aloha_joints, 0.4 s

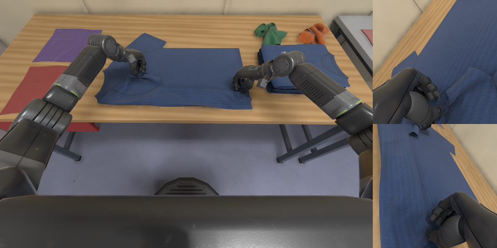R joints 50 48 -55 85 75 -54 -19, 537 -236 826, 0 0 -100, 71 71 0, 15, tips 15 31 125, 21 60 125, 4 61 125, -12 61 122, -27 62 109. L joints 56 28 -46 61 58 -58 -14, 640 218 827, -1 1 -100, -86 50 1, 15, tips 15 -31 125, 20 -60 125, 4 -62 126, -12 -61 122, -28 -63 109. Torso joints 303. Base. Head 0 60. Camera 75 0 1374, 47 0 -89, 0 -100 0
[0.969, 0.492, -0.797, 1.063, 1.021, -1.013, -0.236, 0.16, 0.015, -0.031, 0.125, 0.020, -0.060, 0.125, 0.004, -0.062, 0.126, -0.012, -0.061, 0.122, -0.028, -0.063, 0.109, 0.875, 0.830, -0.962, 1.490, 1.307, -0.939, -0.339, 0.15, 0.015, 0.031, 0.125, 0.021, 0.060, 0.125, 0.004, 0.061, 0.125, -0.012, 0.061, 0.122, -0.027, 0.062, 0.109, 0.303, 0.000, 0.000, 0.000, 0.001, 1.051]

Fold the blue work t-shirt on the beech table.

[0.992, 0.462, -0.798, 1.006, 1.022, -1.003, -0.260, 0.27, 0.015, -0.027, 0.124, 0.021, -0.066, 0.125, 0.004, -0.067, 0.126, -0.012, -0.067, 0.122, -0.028, -0.068, 0.109, 0.890, 0.803, -0.965, 1.459, 1.303, -0.946, -0.345, 0.25, 0.015, 0.029, 0.125, 0.021, 0.065, 0.125, 0.004, 0.065, 0.125, -0.012, 0.065, 0.122, -0.027, 0.068, 0.109, 0.303, 0.000, 0.000, 0.000, 0.001, 1.051]
